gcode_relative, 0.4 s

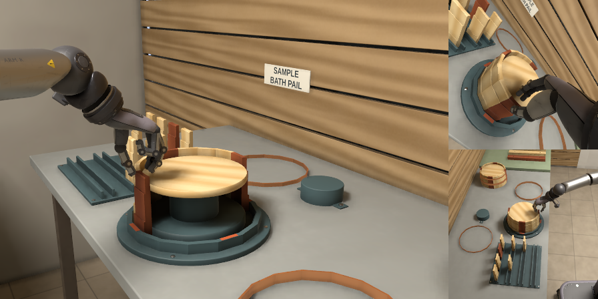R 411 -352 126, 6 0 -100, 99 -13 6, 19, tips 12 23 105, 20 55 105, 5 55 105, -8 35 51. Base. Camera 50 -1004 380, 61 73 -29, 77 -64 0

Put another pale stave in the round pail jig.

G91 G1 X40.6 Y74.9 Z8.1 A0.0 B0.0 C0.0 S20.0
M100 (ring) 0.0 -1.1 3.8
